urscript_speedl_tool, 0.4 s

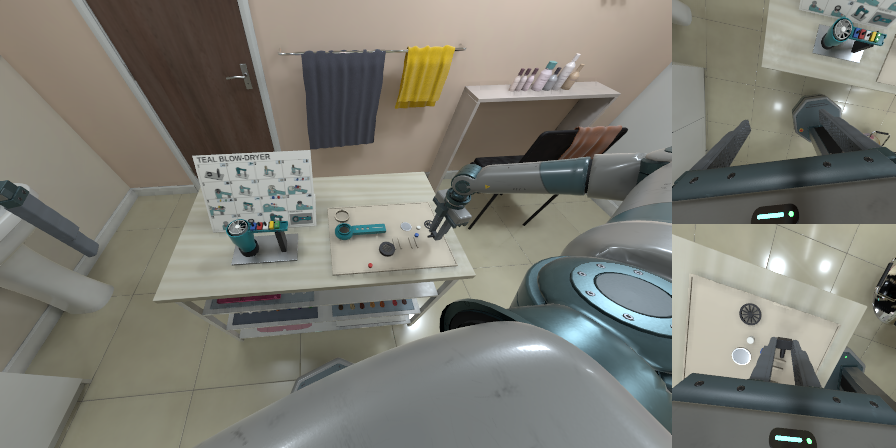R 372 680 488, 0 100 0, 25 0 -97, 27. L -466 310 166, 0 100 0, 91 0 41, 128. Base. Head -24 52. Camera 1585, 0 79 62, 100 0 0

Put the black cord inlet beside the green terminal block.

speedl(in_tool([-0.214, -0.063, -0.067, -0.01, -0.01, -1.19]), a=5) # right
rq_move(254) # right
speedl(in_tool([0.001, -0.001, 0.001, 0.00, 0.00, 0.00]), a=5) # left
rq_move(0) # left
set_base([0.000, 0.000, 0.000])
set_head([0.00, 0.00])
